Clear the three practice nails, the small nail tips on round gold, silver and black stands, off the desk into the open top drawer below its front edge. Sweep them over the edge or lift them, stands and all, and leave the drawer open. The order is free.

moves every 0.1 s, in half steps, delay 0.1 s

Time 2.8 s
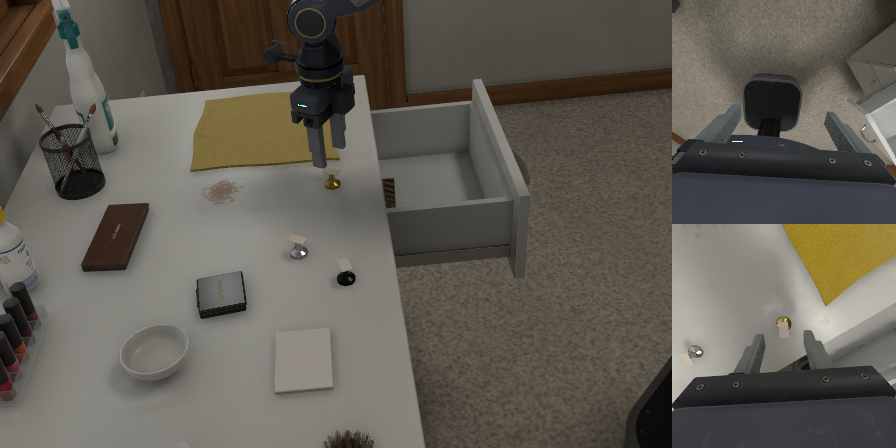C537 R482662516500600500549500587050e549563509 L599605425500600500427500568110e671517415

R504552497
R503544499
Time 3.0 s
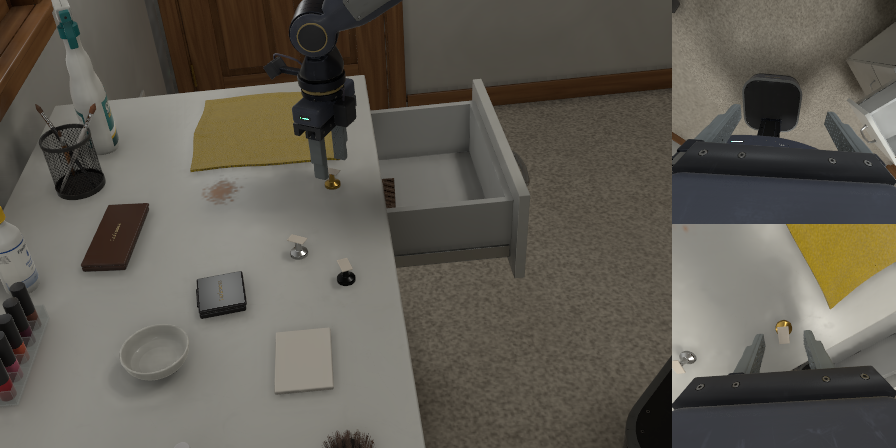C537 R482666516500600500549500587050e548566508 L599605425500600500427500568110e671517415

R503532499
R503518499
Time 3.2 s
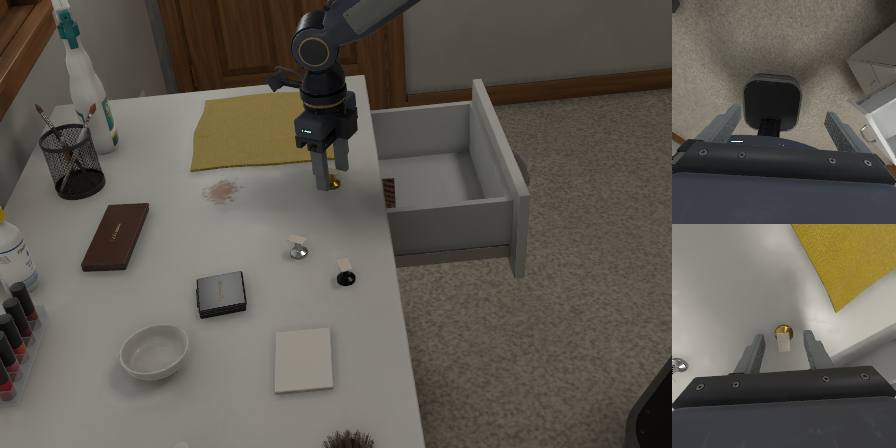C537 R482672516500600500549500587050e547569508 L599605425500600500427500568110e671517415

hold
hold
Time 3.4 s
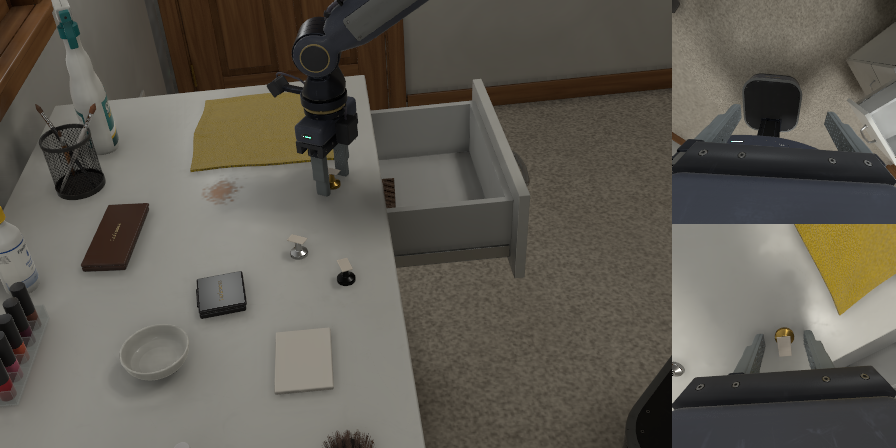C537 R482674516500600500549500587050e547571508 L599605425500600500427500568110e671517415

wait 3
R502496501
R504494500
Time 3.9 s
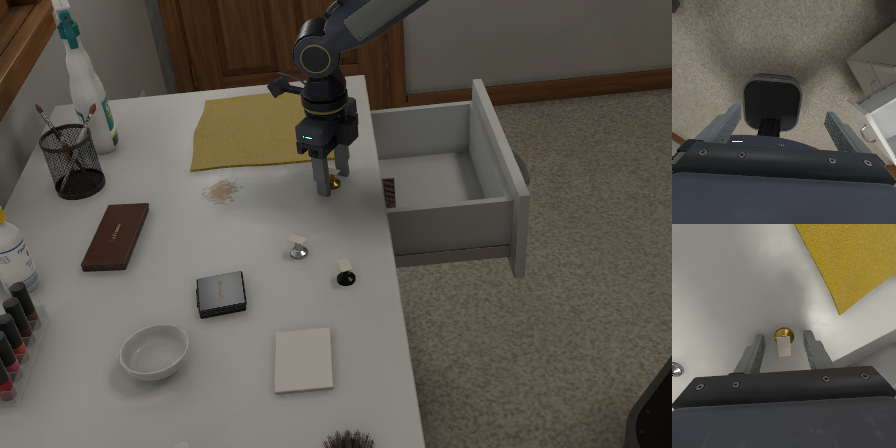C537 R482674516500600500549500587050e547571508 L599605425500600500427500568110e671517415

hold
hold
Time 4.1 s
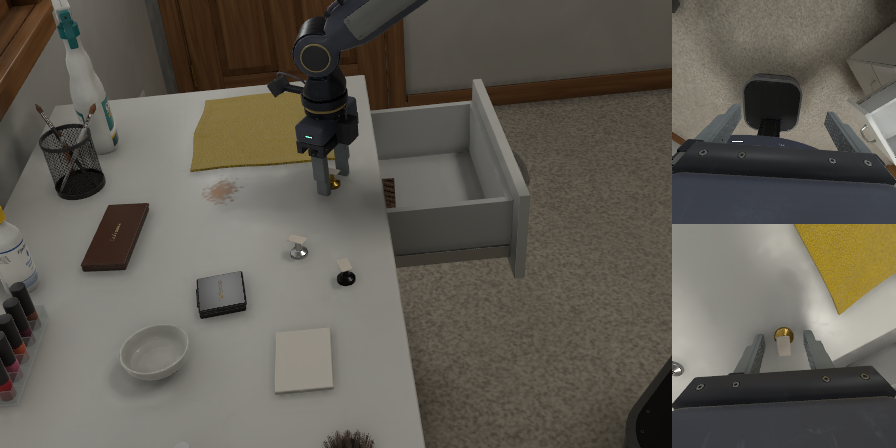C537 R482674516500600500549500587050e547571508 L599605425500600500427500568110e671517415

R502498501
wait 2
R503500499500500500469
hold
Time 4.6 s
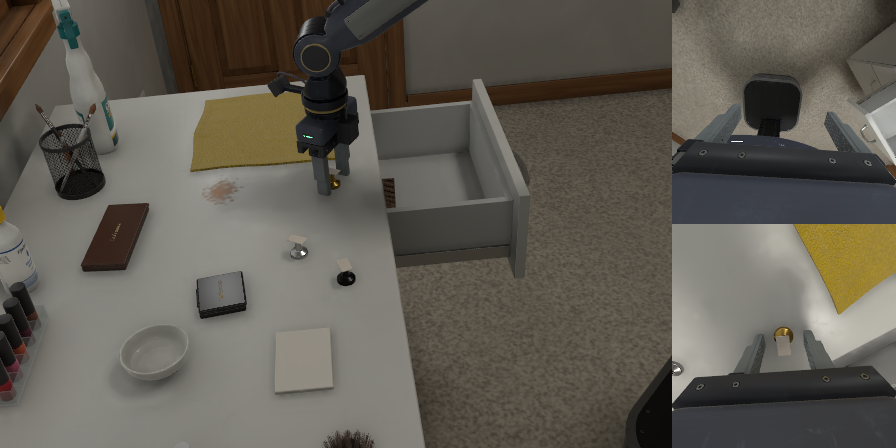C537 R482674516500600500549500587050e547570508 L599605425500600500427500568110e671517415

R502500501
R502498501
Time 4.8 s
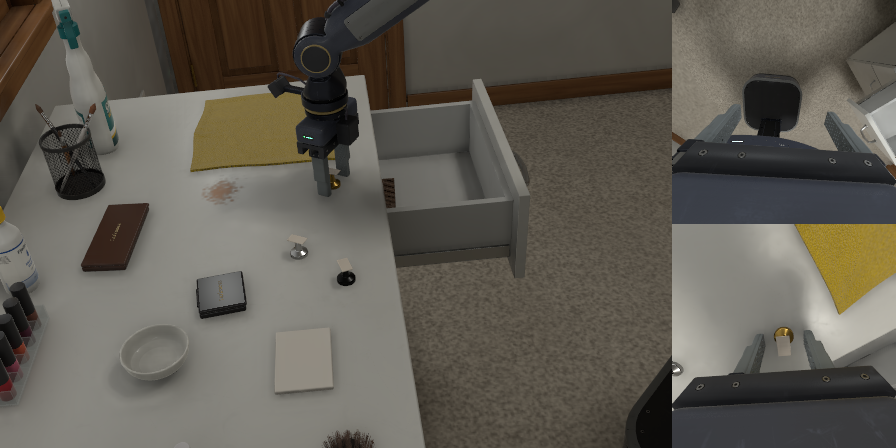C537 R482674516500600500549500587050e547571508 L599605425500600500427500568110e671517415

hold
hold
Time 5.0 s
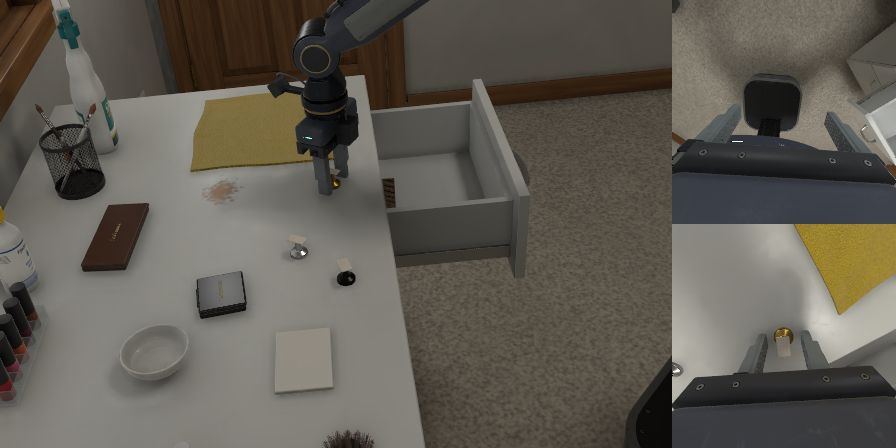C537 R482674516500600500549500587043e547571508 L599605425500600500427500568110e671517415

hold
hold
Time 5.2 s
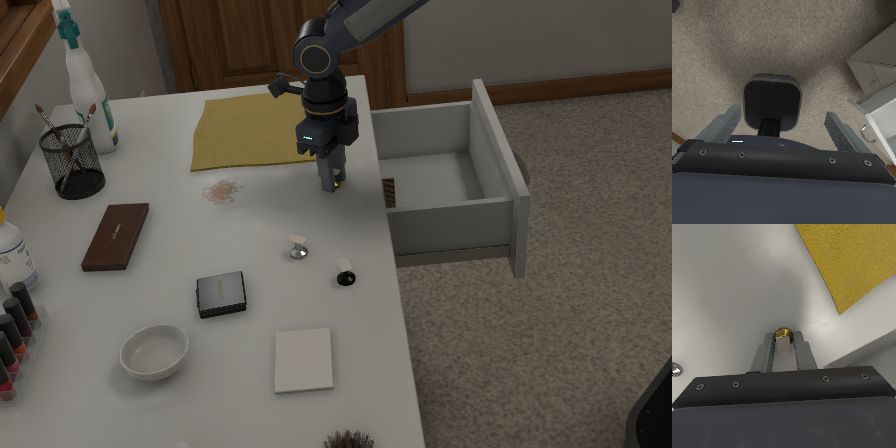C537 R482674516500600500549500587024e547571508 L599605425500600500427500568110e671517415

hold
R504482502
R505458503500498500500
R521438512500494500500
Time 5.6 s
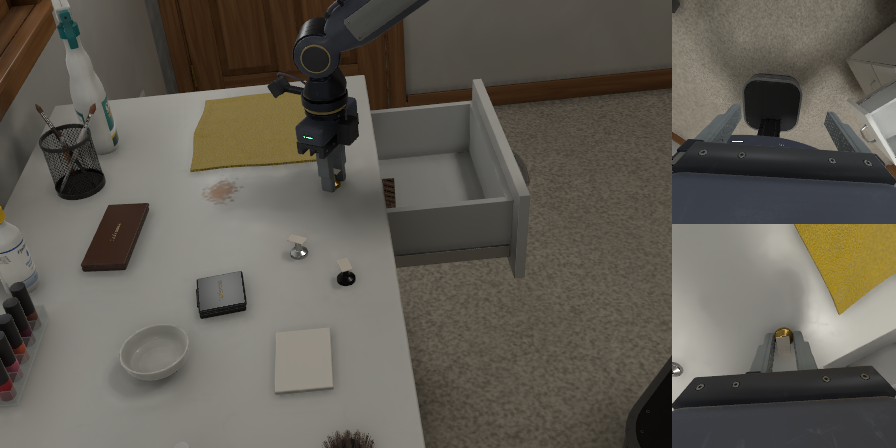C537 R482673516500600500549500587024e547570508 L599605425500600500427500568110e671517415

R545430527500490500500
R567442544500486500500
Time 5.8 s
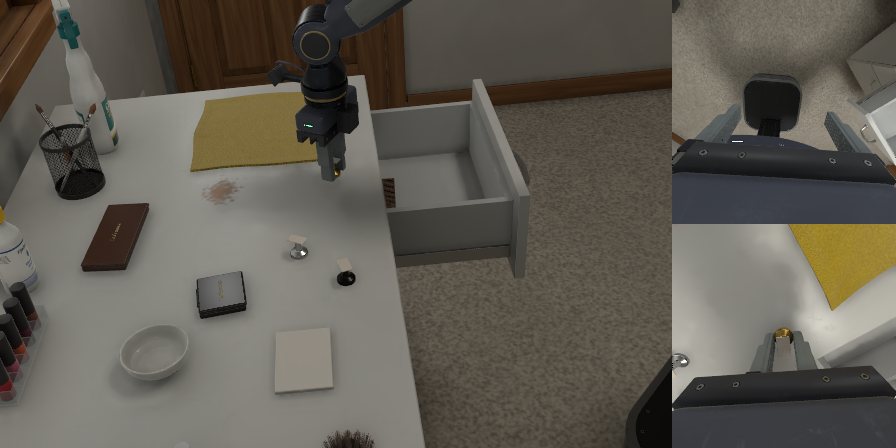C537 R483668517500600500548500588024e548565509 L599605425500600500427500568110e671517415

R584468555500486500500
R593492564501486498500
